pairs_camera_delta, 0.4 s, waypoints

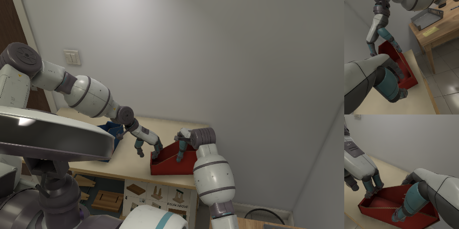R 34 167 1335, -32 70 64, 2 -67 74, 85, tips 21 5 156, 31 109 155, 6 111 154. L -116 191 1345, -6 78 63, -100 -3 -6, 35, tips 21 -31 153, 30 -86 154, 6 -86 154. Base. Camera 1913, 0 -78 -62

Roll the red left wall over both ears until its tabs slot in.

R: position x=+0 y=+5 z=+4 rotation rx=-0.9 ry=+0.2 rz=+0.0 grip=-15 thumb thumb_x=+1 thumb_y=+17 thumb_z=+1 index index_x=-1 index_y=-16 index_z=+0 middle middle_x=+0 middle_y=-8 middle_z=+0 | L: position x=-9 y=+14 z=+14 rotation rx=-0.2 ry=+0.0 rz=+0.0 grip=+1 thumb thumb_x=+0 thumb_y=+1 thumb_z=+0 index index_x=+0 index_y=-1 index_z=+0 middle middle_x=+0 middle_y=+0 middle_z=+0 | base forward=+0 left=+0 turn_left=+0.0
